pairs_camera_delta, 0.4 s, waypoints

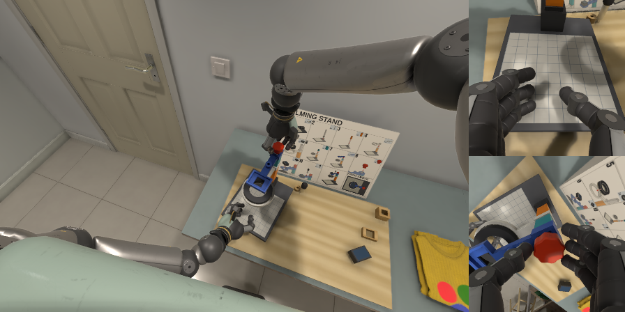R 145 -33 744, 6 54 84, 82 -51 28, 40, tips 0 -27 145, 23 26 147, 0 30 147, -23 25 146. L 39 224 851, 48 -20 85, 81 47 -34, 30, tips 0 25 144, 23 -23 147, 0 -23 147, -23 -20 145. Base. Camera 1634, 0 -60 -80

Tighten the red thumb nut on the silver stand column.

R: position x=+2 y=+0 z=+1 rotation rx=-0.1 ry=+10.1 rz=+14.7 grip=-5 thumb thumb_x=+0 thumb_y=+5 thumb_z=+0 index index_x=+0 index_y=-5 index_z=+0 middle middle_x=+0 middle_y=+0 middle_z=+0 ring ring_x=+0 ring_y=-4 ring_z=+0 | L: position x=+0 y=+7 z=+7 rotation rx=-0.6 ry=-0.1 rz=+0.3 grip=-1 thumb thumb_x=+0 thumb_y=+1 thumb_z=+0 index index_x=+0 index_y=+0 index_z=+0 middle middle_x=+0 middle_y=+0 middle_z=+0 ring ring_x=+0 ring_y=-7 ring_z=+4 | base forward=+0 left=+0 turn_left=+0.0
